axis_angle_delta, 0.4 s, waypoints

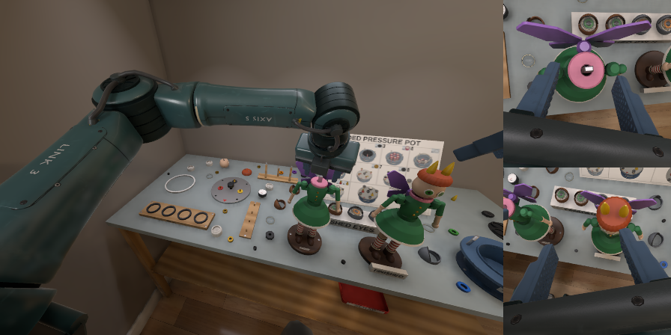R 438 -296 1162, 56 21 -80, 35 -94 0, 65. L 497 -73 1044, 49 -15 -86, -29 -96 1, 56. Base. Camera 116 20 1287, 82 19 -54, 22 -97 0

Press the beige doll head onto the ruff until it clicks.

right position: 0.0 0.0 0.0
left position: -1.1 6.4 1.2; rotation: 0.00 -0.06 1.00 2.5
base: 0.0 0.0 0.0
